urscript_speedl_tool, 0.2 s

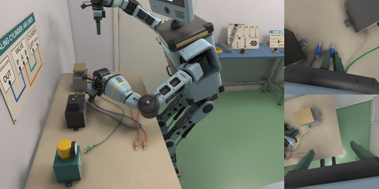R -253 375 1271, 0 100 1, -17 -1 98, 110. L -261 699 965, -38 90 21, 47 -1 88, 11. Base. Camera 715, 3 56 83, 100 -6 0

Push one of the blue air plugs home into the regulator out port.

speedl(in_tool([0.000, 0.000, 0.000, 0.00, 0.00, 0.00]), a=5) # right
rq_move(0) # right
speedl(in_tool([0.014, 0.000, -0.029, 0.00, 0.00, 0.00]), a=5) # left
rq_move(254) # left
set_base([0.000, 0.000, 0.00])
